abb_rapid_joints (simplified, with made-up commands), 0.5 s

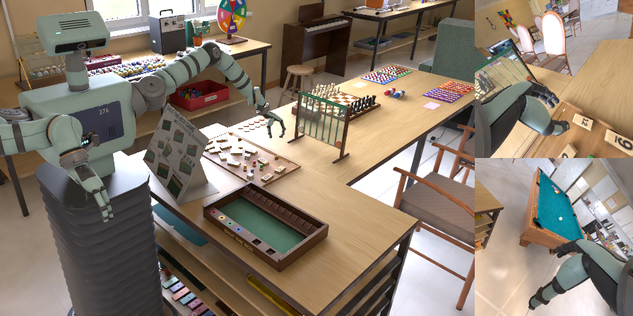R joints 94 75 -71 129 101 -95 107, 433 -173 382, 0 0 -100, 100 0 0, 81, tips 13 -10 103, 20 89 104, 5 90 105. L joints 60 115 -131 77 41 22 112, 188 761 171, 29 -23 -93, -43 -90 9, 36, tips 13 -15 104, 20 -64 105, 5 -65 106. Torso joints 335. Base. Camera 1229 -469 973, -63 60 -50, 69 73 1
T_ROB_R: MoveAbsJ [93.8,74.6,-71.0,128.5,100.9,-95.3,107.0], v10, fine, tool0;
T_ROB_R: g_MoveTo 80.6;
T_ROB_R: Set_thumb [12.7,-10.3,103.3];
T_ROB_R: Set_index [19.9,88.9,104.3];
T_ROB_R: Set_middle [5.3,89.6,105.3];
T_ROB_L: MoveAbsJ [59.8,114.9,-131.4,76.6,40.6,22.3,112.2], v10, fine, tool0;
T_ROB_L: g_MoveTo 36.4;
T_ROB_L: Set_thumb [12.8,-15.2,104.5];
T_ROB_L: Set_index [19.9,-63.9,105.3];
T_ROB_L: Set_middle [5.3,-64.5,105.6];
Set_torso [334.5];
Set_base [0.0,0.0,0.0];

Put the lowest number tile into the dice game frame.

T_ROB_R: MoveAbsJ [93.8,74.5,-71.0,128.5,101.0,-95.4,107.1], v10, fine, tool0;
T_ROB_R: Set_thumb [12.6,-10.3,103.3];
T_ROB_R: Set_index [20.0,88.9,104.3];
T_ROB_R: Set_middle [5.4,89.6,105.3];
T_ROB_L: MoveAbsJ [30.8,106.8,-126.9,82.9,114.2,31.8,66.3], v300, fine, tool0;
T_ROB_L: g_MoveTo 36.5;
T_ROB_L: Set_thumb [12.9,-15.0,104.5];
T_ROB_L: Set_index [19.9,-64.5,105.7];
T_ROB_L: Set_middle [5.3,-64.7,105.4];
